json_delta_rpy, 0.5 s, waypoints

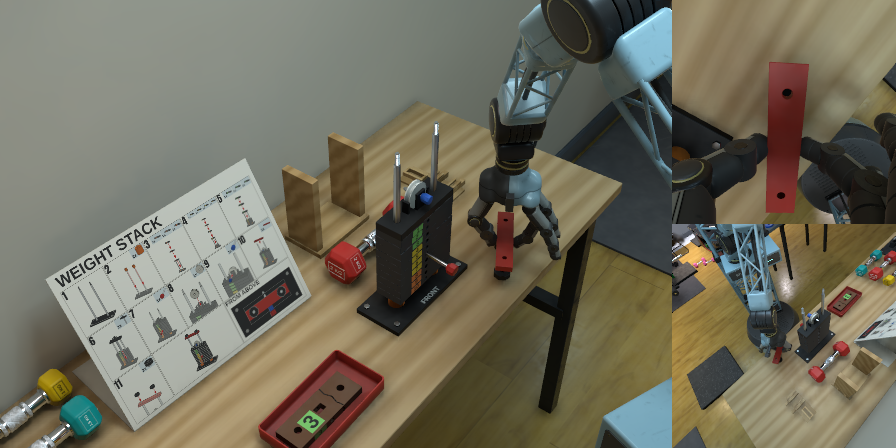R 673 -25 70, -1 -2 -100, -63 -77 2, 25, tips 0 -26 175, 30 96 176, 0 23 177, -30 95 176. Camera -248 825 1186, 67 -35 -66, -49 -87 -4

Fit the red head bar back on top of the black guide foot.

{"arm": {"position": {"x": -7.6, "y": 4.0, "z": 17.3}, "rotation": {"roll": 0.0, "pitch": 0.1, "yaw": -0.8}, "grip": 0.07, "thumb": {"thumb_x": 0.0, "thumb_y": 28.0, "thumb_z": -12.0}, "index": {"index_x": 0.0, "index_y": -0.5, "index_z": 0.3}, "middle": {"middle_x": 0.0, "middle_y": -41.3, "middle_z": -22.6}, "ring": {"ring_x": 0.0, "ring_y": -0.7, "ring_z": 0.3}}}
